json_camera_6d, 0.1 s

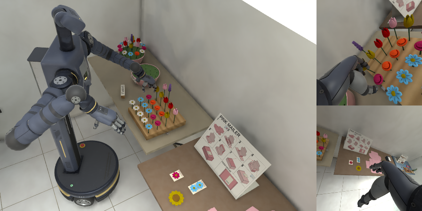R -209 94 1059, -7 71 70, 100 5 4, 96, tips 15 -12 123, 21 106 124, 4 106 125, -13 107 122, -28 104 102. L -64 -108 1804, -7 71 70, -99 1 -10, 38, tips 15 -10 125, 15 -83 125, 6 -44 74, -10 -40 66, -22 -39 60. Base. Camera 1321, 7 -71 -70
{"right": {"position": [-0.209, 0.094, 1.059], "rotation": [0.004, -0.703, 0.711, 0.998, 0.051, 0.045], "gripper": 0.096, "thumb": [0.015, -0.012, 0.123], "index": [0.021, 0.106, 0.124], "middle": [0.004, 0.106, 0.125], "ring": [-0.013, 0.107, 0.122], "little": [-0.028, 0.104, 0.102]}, "left": {"position": [-0.064, -0.108, 1.804], "rotation": [0.076, 0.706, -0.704, -0.995, 0.005, -0.103], "gripper": 0.038, "thumb": [0.015, -0.010, 0.125], "index": [0.015, -0.083, 0.125], "middle": [0.006, -0.044, 0.074], "ring": [-0.010, -0.040, 0.066], "little": [-0.022, -0.039, 0.060]}, "base": [0.000, 0.000, 0.000]}

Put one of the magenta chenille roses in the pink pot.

{"right": {"position": [-0.210, 0.094, 1.059], "rotation": [0.004, -0.703, 0.712, 0.998, 0.051, 0.045], "gripper": 0.096, "thumb": [0.015, -0.012, 0.123], "index": [0.021, 0.106, 0.124], "middle": [0.004, 0.106, 0.125], "ring": [-0.013, 0.107, 0.122], "little": [-0.028, 0.104, 0.102]}, "left": {"position": [-0.066, -0.092, 1.819], "rotation": [0.077, 0.705, -0.705, -0.995, 0.009, -0.101], "gripper": 0.038, "thumb": [0.015, -0.010, 0.125], "index": [0.015, -0.083, 0.126], "middle": [0.006, -0.044, 0.074], "ring": [-0.010, -0.041, 0.066], "little": [-0.020, -0.039, 0.060]}, "base": [0.000, 0.000, 0.000]}
